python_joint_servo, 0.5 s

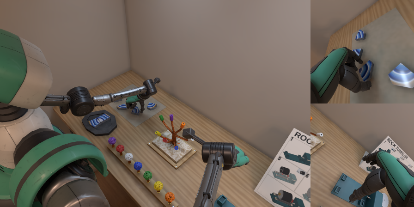R joints 36 111 -38 125 84 -43 31, 418 -397 1042, 0 0 -100, 100 0 0, 96, tips 15 -12 123, 21 106 124, 4 106 125, -13 107 122, -28 104 102. L joints 56 -5 -22 34 -18 -104 118, 578 206 811, 0 0 -100, 24 -97 0, 36, tips 15 -12 124, 15 -82 125, 6 -44 74, -10 -40 66, -21 -39 59. Torso joints 299. Base. Camera -23 -545 1678, 53 53 -66, 70 -71 -1
right.servo_j([0.622, 1.942, -0.660, 2.178, 1.466, -0.746, 0.541])
right.gripper.move(0.096)
right.move_thumb(0.015, -0.012, 0.123)
right.move_index(0.021, 0.106, 0.124)
right.move_middle(0.004, 0.106, 0.125)
right.move_ring(-0.013, 0.107, 0.122)
right.move_little(-0.028, 0.104, 0.102)
left.servo_j([0.978, -0.083, -0.389, 0.597, -0.308, -1.807, 2.056])
left.gripper.move(0.036)
left.move_thumb(0.015, -0.012, 0.124)
left.move_index(0.015, -0.082, 0.125)
left.move_middle(0.006, -0.044, 0.074)
left.move_ring(-0.010, -0.040, 0.066)
left.move_little(-0.021, -0.039, 0.059)
torso.move(0.299)
base.move(0.000, 0.000, 0.000)

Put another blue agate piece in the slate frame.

left.servo_j([0.993, -0.072, -0.454, 0.547, -0.238, -1.771, 2.086])
left.gripper.move(0.024)
left.move_thumb(0.015, -0.018, 0.124)
left.move_index(0.015, -0.071, 0.126)
left.move_ring(-0.010, -0.040, 0.065)
left.move_little(-0.021, -0.039, 0.060)
